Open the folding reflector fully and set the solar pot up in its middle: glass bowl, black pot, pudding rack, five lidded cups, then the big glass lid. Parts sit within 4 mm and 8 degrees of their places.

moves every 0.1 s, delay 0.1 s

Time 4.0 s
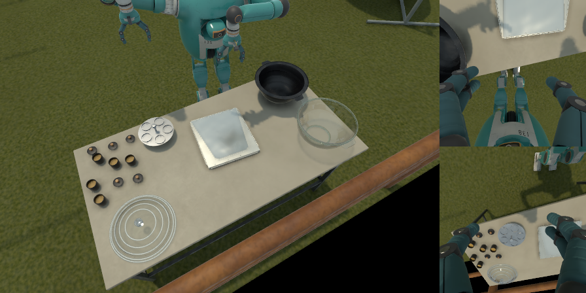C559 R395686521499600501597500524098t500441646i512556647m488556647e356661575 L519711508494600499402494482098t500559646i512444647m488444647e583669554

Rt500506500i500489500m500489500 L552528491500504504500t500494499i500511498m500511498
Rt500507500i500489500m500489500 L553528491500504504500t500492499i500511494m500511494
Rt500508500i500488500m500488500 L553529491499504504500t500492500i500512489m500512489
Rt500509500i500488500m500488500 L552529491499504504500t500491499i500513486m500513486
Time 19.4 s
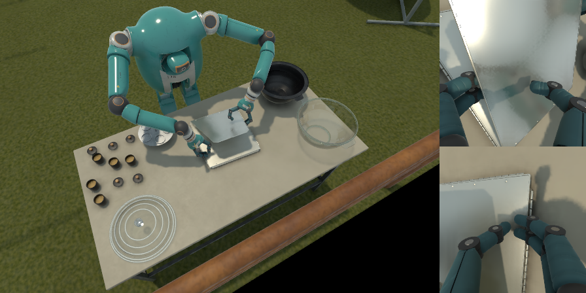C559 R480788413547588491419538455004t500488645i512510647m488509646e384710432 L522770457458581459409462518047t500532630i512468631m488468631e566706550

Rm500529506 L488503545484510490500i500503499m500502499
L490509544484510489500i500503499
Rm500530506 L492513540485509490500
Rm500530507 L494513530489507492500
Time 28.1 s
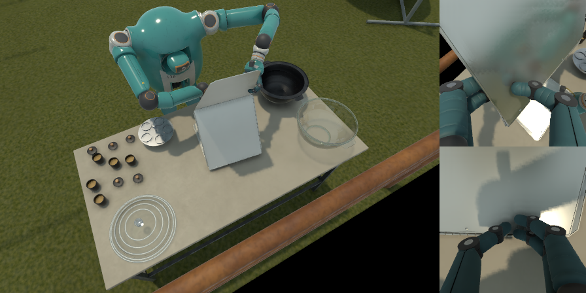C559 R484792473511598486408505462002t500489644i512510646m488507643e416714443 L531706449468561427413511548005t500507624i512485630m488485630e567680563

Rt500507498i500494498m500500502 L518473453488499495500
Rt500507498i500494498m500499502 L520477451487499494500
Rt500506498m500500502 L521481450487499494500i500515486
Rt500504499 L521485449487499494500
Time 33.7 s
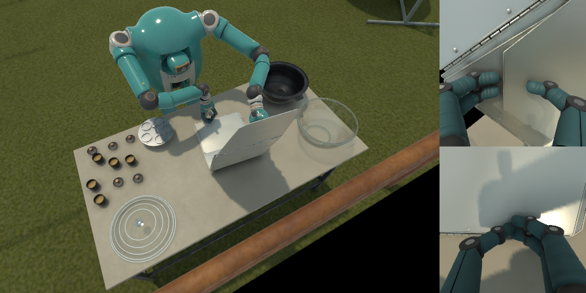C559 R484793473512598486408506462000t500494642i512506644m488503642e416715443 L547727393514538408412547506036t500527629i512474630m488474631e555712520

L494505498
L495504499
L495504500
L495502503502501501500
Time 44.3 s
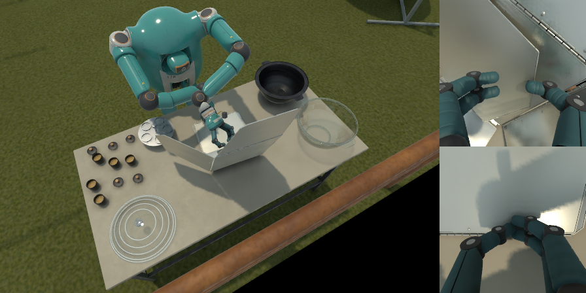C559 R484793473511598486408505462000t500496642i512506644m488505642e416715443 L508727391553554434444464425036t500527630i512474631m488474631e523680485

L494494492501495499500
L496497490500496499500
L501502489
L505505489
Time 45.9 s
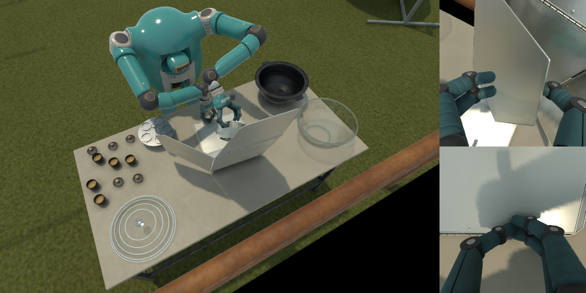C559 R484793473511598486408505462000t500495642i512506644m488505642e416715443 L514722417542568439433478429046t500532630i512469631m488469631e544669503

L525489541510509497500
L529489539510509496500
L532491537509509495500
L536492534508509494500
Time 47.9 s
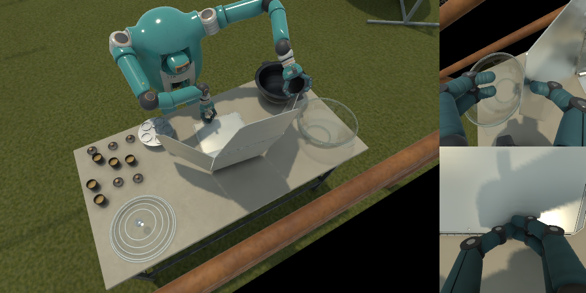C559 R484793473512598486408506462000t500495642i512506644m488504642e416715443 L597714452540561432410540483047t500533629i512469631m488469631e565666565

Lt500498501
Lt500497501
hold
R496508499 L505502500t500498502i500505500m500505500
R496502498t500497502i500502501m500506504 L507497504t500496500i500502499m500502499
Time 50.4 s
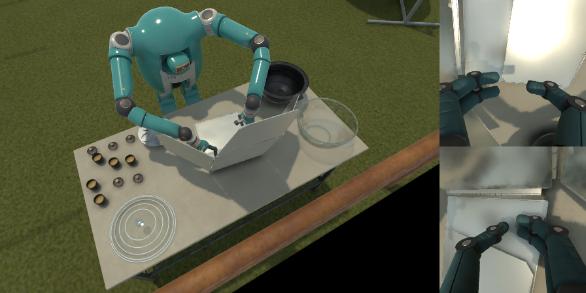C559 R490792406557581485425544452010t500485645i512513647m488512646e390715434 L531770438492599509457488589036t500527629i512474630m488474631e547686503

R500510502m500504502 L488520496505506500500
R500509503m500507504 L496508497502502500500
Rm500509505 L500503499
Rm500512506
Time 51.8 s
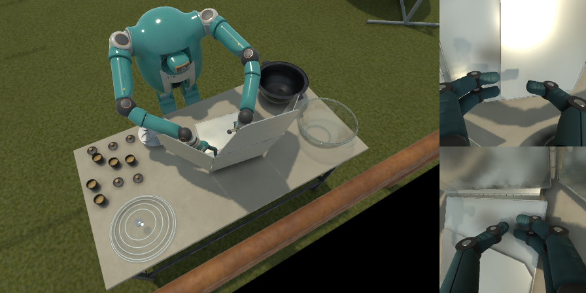C559 R490792406558580484425544451008t500485645i512513647m488508644e390716435 L525779436492598519466479592036t500527629i512474630m488474631e537695494

R499513501m500526507 L500512499500501500500
R499514501m500526507 L500521499
Rm500528507 L501528498
Rm500529507 L501528498
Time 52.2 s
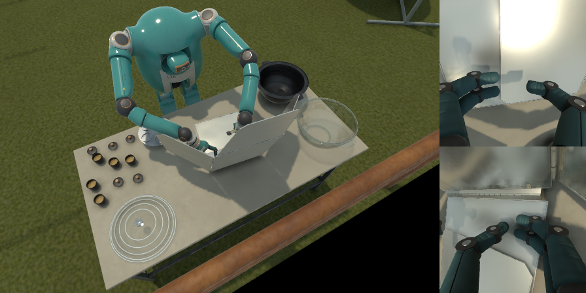C559 R490792406558580484425545451009t500485645i512513647m488509645e390716435 L525784436493598519467479592036t500527629i512474630m488474631e535698493

Rm500530508 L501520498
Rm500531508 L500512500
Rm500532508 L499507502500501500500
Rm500533507 L499504505
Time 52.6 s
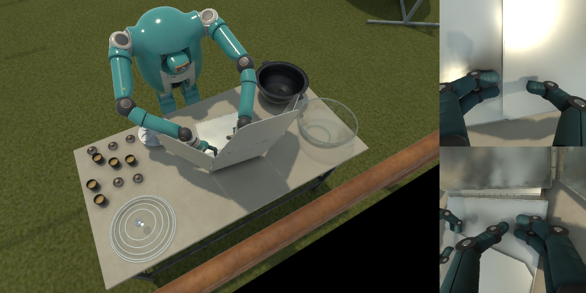C559 R490792406558580484425545451009t500485645i512513647m488509645e390716435 L524794436493598519467479592036t500527629i512474630m488474631e532705492

Rm500534507 L498502508
Rm500534507 L498501508
Rm500535507 L498501507
Rm500536507 L498500506
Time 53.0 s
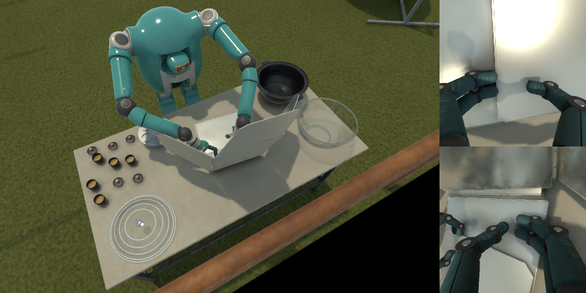C559 R490792406558580484425545451009t500485645i512513647m488509645e390716435 L524794439493598519467480592039t500527629i512471631m488472631e535704494

L499498505502500501500i500505499m500505499
Rm500537507 L499495504504500501500i500507499
Rm500538506 L500491503505500501500i500508498m500508498
L500488502506500502500i500509498m500509498
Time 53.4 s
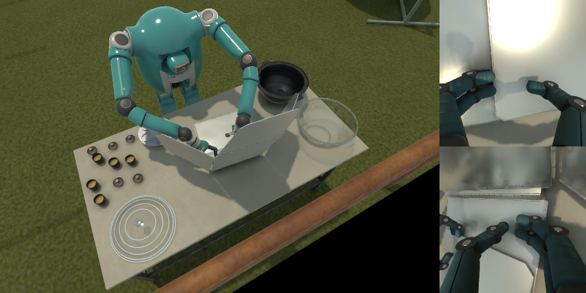C559 R490792406558580485425545452009t500485645i512513647m488510645e390716435 L523792440492597521467477592042t500527629i512469632m488469632e536702494

Rm500539506 L500485503507500503500i500510497m500509497
L500483503508500503500i500511497m500510497
Rm500538506 L500483503508500503500i500511497
Rm500538506 L499488503506500502500i500510497m500509497
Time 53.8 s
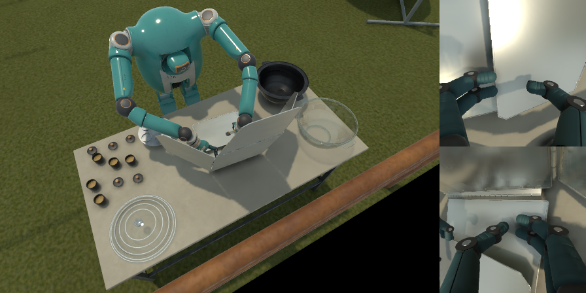C559 R490792406558580485425545451010t500485645i512513647m488511646e390716435 L523786441489595529468469590039t500527629i512471631m488472631e534701492

Li500509497
Rm500539506
Lm500505498
Lt500501500i500506499m500503499
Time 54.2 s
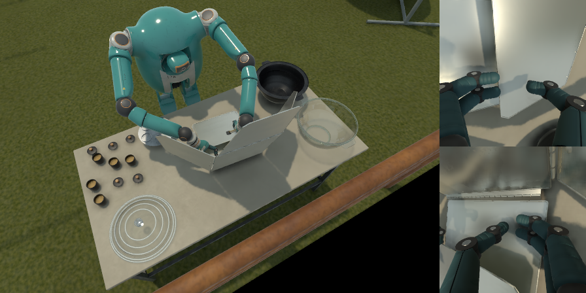C559 R490792406558580485425545451010t500485645i512513647m488511646e390716435 L523782441488594533468465588035t500527629i512475630m488476630e532700491

L500498499501499500500t500505500i500501499m500498499
R497514500 L500494495501497500500i500500499m500496500
Rm500540505 L501496492501497500500i500498500m500494501
Rm500539505 L502505493i500494501m500494501
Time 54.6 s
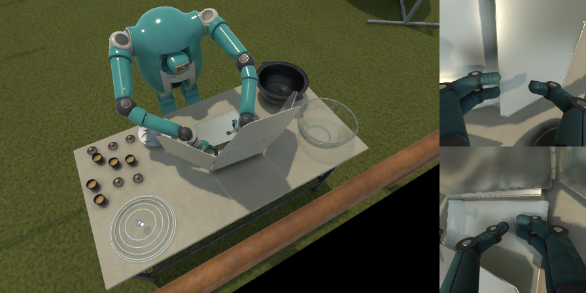C559 R490791406558580484425545451010t500485645i512513647m488512646e390716435 L523780440487594533466465587039t500531629i512476629m488474629e532700491

R497515500 L500512496i500494501m500496501
L500514499i500495501
L498511505
L495508513
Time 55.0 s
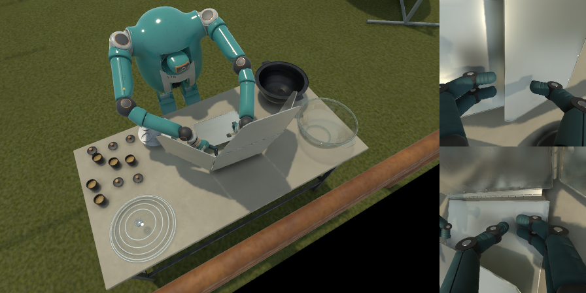C559 R490791406558580484425545451011t500485645i512513647m488513646e390716435 L522785440487593533465464587046t500532629i512470630m488470630e529703490

L494496517499500500500
L494481516e527474516
L494470514498500500500
L494467513
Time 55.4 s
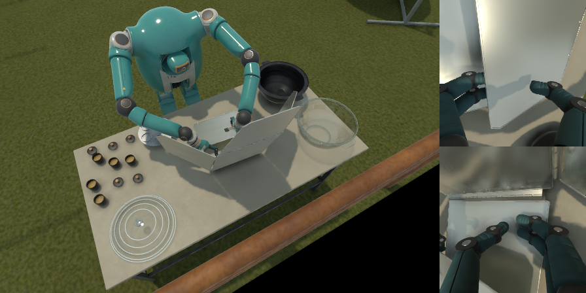C559 R490791407558580484425545451011t500485645i512513647m488513646e390716435 L519778448487594531465466588047t500532629i512468631m488469631e540694496

L493465515498500500500
L492463519498500499500i500501500
L491464523498500499500
L489466526498500499500
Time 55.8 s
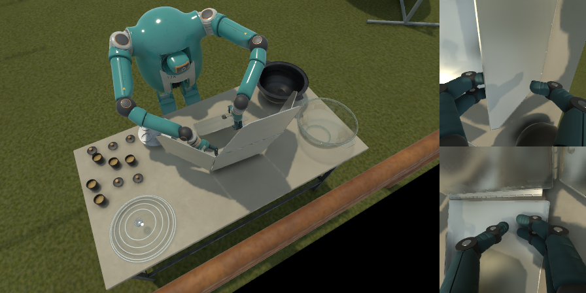C559 R490791407558580484425545451011t500485645i512513647m488514646e390716435 L517764455489595528465470589047t500532629i512468631m488469631e547684503

L488469529
L487472531499500500500e512476524
Rm500537505 L486476533498500500500e511477525
L485479535498500500500i500501500
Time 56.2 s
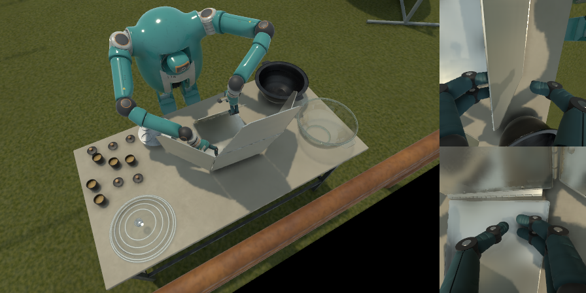C559 R490791407558580484425545451011t500485645i512513647m488514646e390716435 L511750469490596524464474590047t500532629i512469631m488469631e554673513

L484484538498500499500
L484488538498500499500
L484492540m500501500
L487495542502500501500e506492521
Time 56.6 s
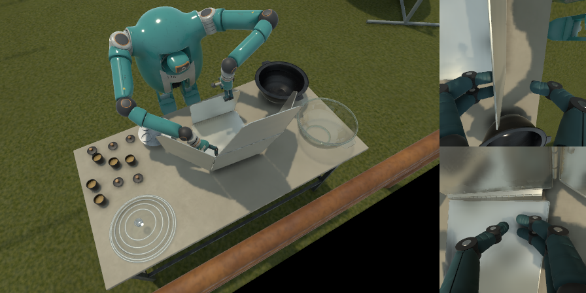C559 R490791407558580484425545451011t500485645i512513647m488514646e390716435 L504744486492598520464478591047t500532629i512469631m488469631e558666525

Rm500536505 L490498543507500503500i500502499e507496520
L494501544513500506500e506502517
L497505543516500507500e506506514
L498509543518500507500e506510510
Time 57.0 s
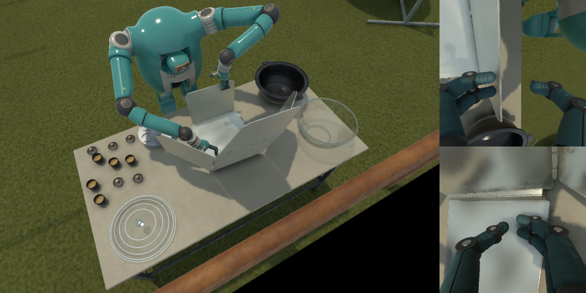C559 R490791407558580484425545451011t500485645i512513647m488514646e390716435 L500743506487594532465465587046t500532629i512470630m488469631e561665533

L498514541518500507500e506515507
L499517539518500507500e505517505
L500520535517500507500i500500501e504518502
L500522530515500507500i500499501m500499500
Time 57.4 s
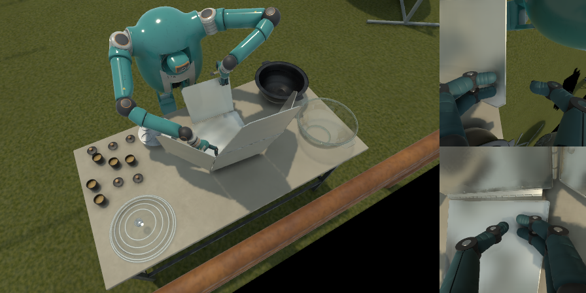C559 R490791407558580484425545451011t500485645i512513647m488514647e390716435 L499749525478580555470440574045t500532629i512470630m488470631e564670537

L500523525513500506500
L499522519512500505500i500499500
L498518513508500503500
Rm500535505 L497512508501500500500
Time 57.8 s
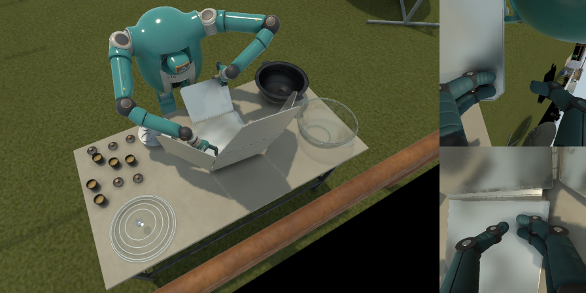C559 R490791406558580484425545451011t500485645i512513647m488513646e390716435 L499758536471566570476425561046t500532629i512469631m488469631e565679536

L498506503
L500502500
hold
Lm500500501
Rt500499500i500501500m500536505
R495513500t500491500i500510500m500546502 L502497496i500499501
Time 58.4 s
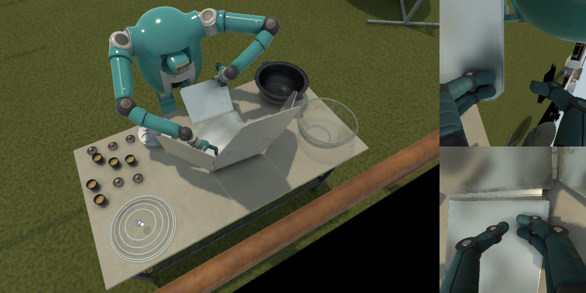C559 R490791406558580484425545451011t500485645i512513647m488513646e390716435 L498760538472567569475426562046t500532629i512470630m488469630e565682536

R492509500t500486500i500515500m500553499 L504491491
R487500502i500513500m500555497 L510482480499496498500
R481491504501501503500m500551496 L517473468497490494500
R478482509501501504500t500497500 L522475462494483490500e500474518
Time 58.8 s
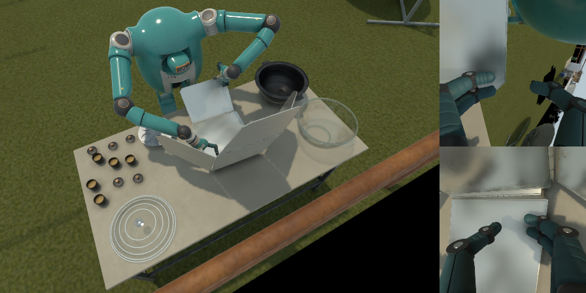C559 R487787408557581484424544452045t500472646i512527647m488542647e386713433 L502753529470570565468428562046t500532629i512469631m488469631e565676539

R478472514501501506500m500526496 L525483461492476487500e500477522
R481463520501501508500m500481502 L526489462492472486500e500483523
R481465525502502511500m500465503 L526494465491472485500
R481467527502502513500m500465502 L526496465491472485500
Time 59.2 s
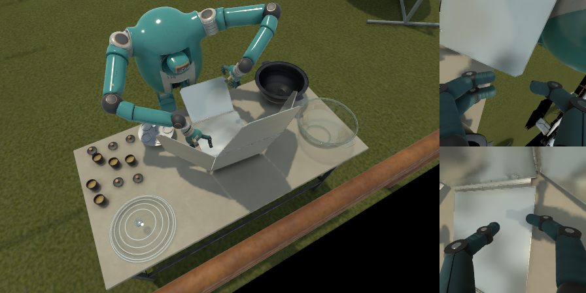C559 R478773415547587484419536454051t500471646i512528647m488550647e379701430 L513747512465584541432447550046t500532629i512469631m488469631e565668549

R480469528502502514500m500479500 L525496464491471485500
R480467528502503514500m500490499e504467497 L525495463491471485500
R480467528502503514500e507466498 L524495464491472484500
R481468528502502514500 L523496465491472484500
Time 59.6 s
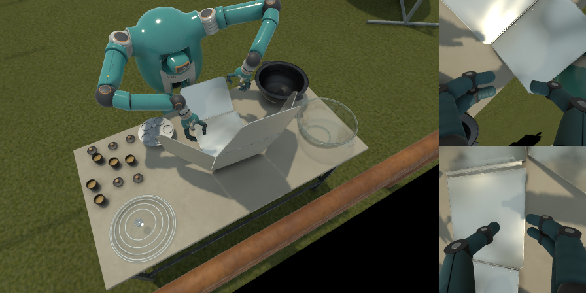C559 R470760426531594484412522458040t500471646i512528647m488529647e379691429 L523745497471594518409467524046t500532629i512469631m488469631e565666553

R481468527502502514500 L523495464490471485500e498492498
R483470524502502513500 L524495464490471485500
R485474522502502511500 L523496464491472485500
R489482516501502509500 L519497470492476487500
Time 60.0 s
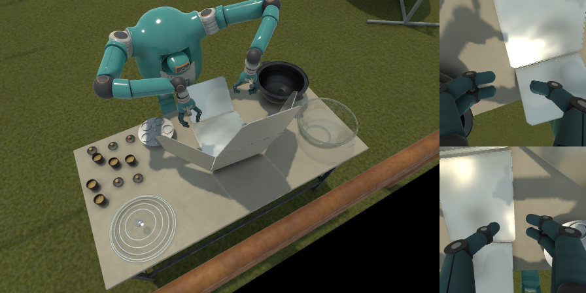C559 R462746437513598486408506461040t500471646i512528647m488528646e382678429 L534742481491599495402490485046t500532629i512469631m488469631e564663552

R492489510501501506500 L514498477494482490500
R496494505501500503500 L508499487497489494500
R499498502 L503500495
hold
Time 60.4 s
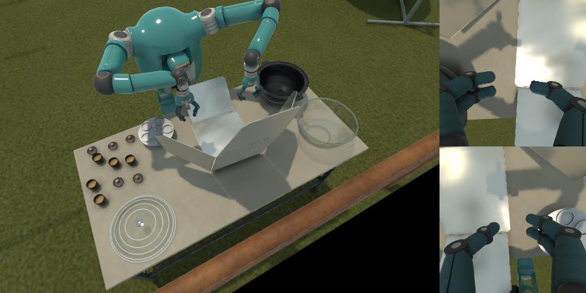C559 R459741441506599487407500463040t500471646i512528647m488528646e384674430 L539741472505599487407500463046t500532629i512469631m488469631e563662546

hold
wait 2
L500501501
L499502502
hold
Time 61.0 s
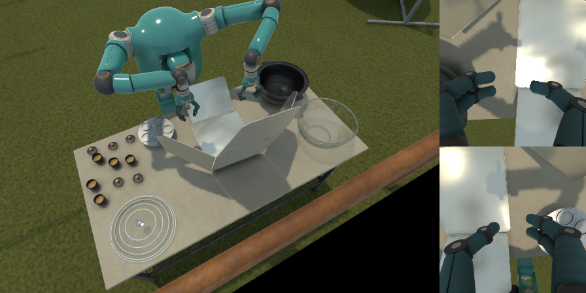C559 R459741441505599487407500463040t500471646i512528647m488528646e384674430 L539741472505599487407500463046t500532629i512469631m488469631e563662546

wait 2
Lt500501502i500499502m500498502
Lt500509509i500490509m500489509
Lt500526516i500474515m500474515
Lt500533515i500468514m500468514
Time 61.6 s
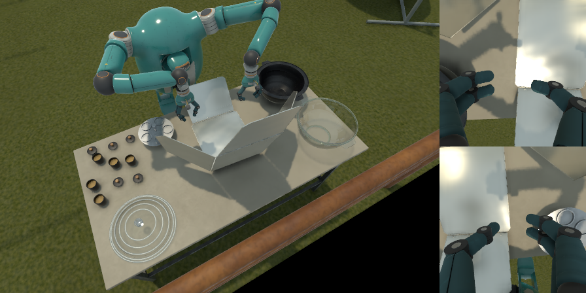C559 R459741441505599487407500463040t500471646i512528647m488528646e384674430 L539742472505599487407500463057t500537635i512463637m488463637e563662546

Lt500530508i500472508m500472508
Lm500485502
Lt500510498i500490499m500490499
hold
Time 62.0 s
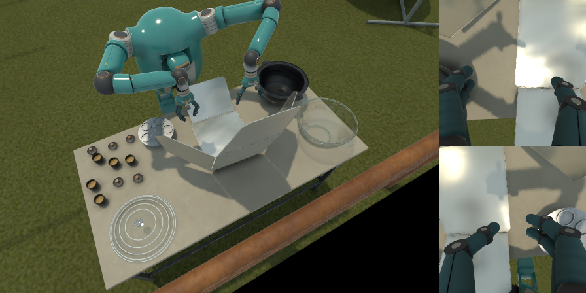C559 R459742441505599487407500463040t500471646i512528647m488528646e384674430 L539742472505599487407500463123t500571647i512430648m488430648e563662546

hold
Lt500502500
hold
B500501500
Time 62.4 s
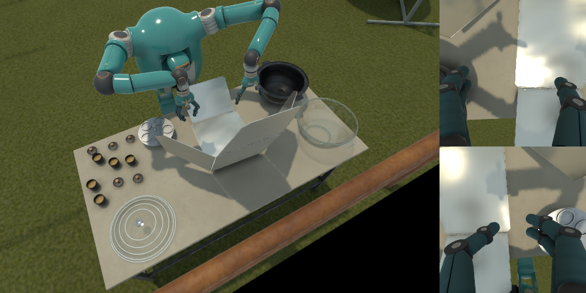C559 R459742441505599487407500463040t500471646i512528647m488528646e384674430 L539742472505599487407500463126t500575645i512426647m488426647e563662546

B499503499
B498505498
B497506498
B497508498
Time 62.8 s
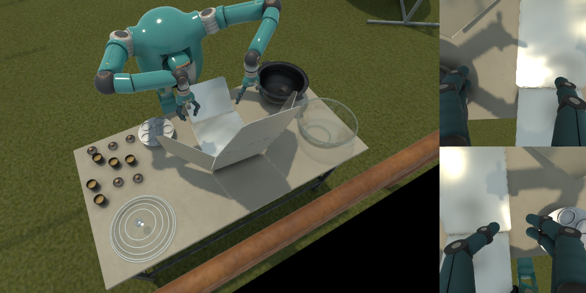C559 R460742442505599487407500463040t500471646i512528647m488528646e385674432 L540742473505599487407500463126t500575646i512426647m488426647e565662547

B497509498
B496510497
B496511497
B495513497
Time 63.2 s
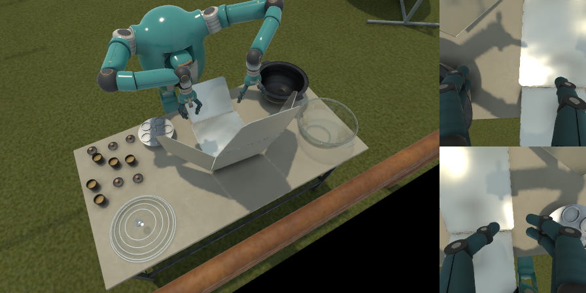C559 R463742445505599487407500464040t500471646i512528647m488528646e387674434 L543742475505599487407500464126t500575646i512426647m488426647e567662548

B494515496
B494516495
B494517495
B493519495
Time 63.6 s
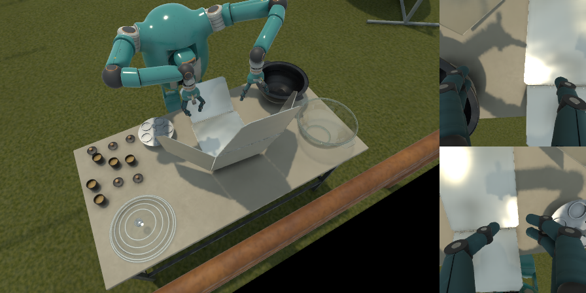C559 R467742450505599487406500465040t500471646i512528647m488528646e392674441 L547742479505599487406500465126t500575646i512426647m488426647e574662552

B492520495
B492521494
B492522494
B491524494
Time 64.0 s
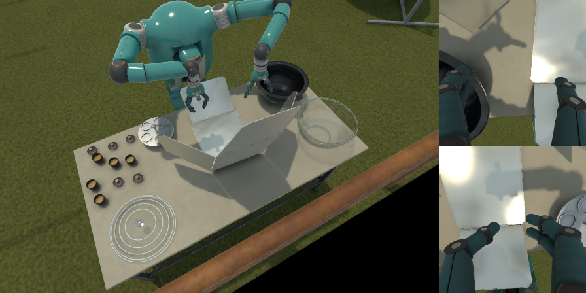C559 R472742456505599487406500467040t500471646i512528647m488528646e397674448 L553742484505599487406500467126t500575646i512426647m488426647e581662557

B490525493
B490526492
B490527492
B490528493
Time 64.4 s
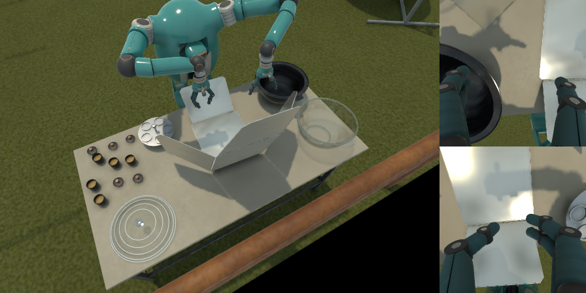C559 R479742464505599487405500469040t500471646i512528647m488528646e404674458 L561742490504599487405500469126t500575646i512426647m488426647e590662562

B489529492
B489530492
B488531492
B488532491
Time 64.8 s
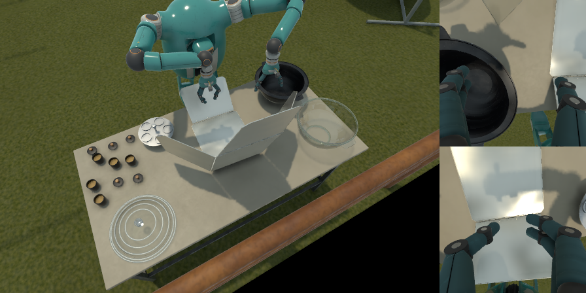C559 R487742471504599487404500471040t500471646i512528647m488528646e410674465 L568742496504599487404500471126t500575646i512426647m488426647e598662566

B488533490
B487534491
B487535491
B487536490
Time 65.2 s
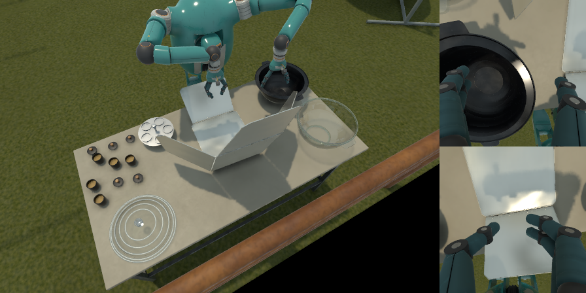C559 R496742481504599486404500473040t500471646i512528647m488528646e419674477 L578742502504599487404500474126t500575646i512426647m488426647e609662572

B486536490
B486536490
B486537490
B486538489
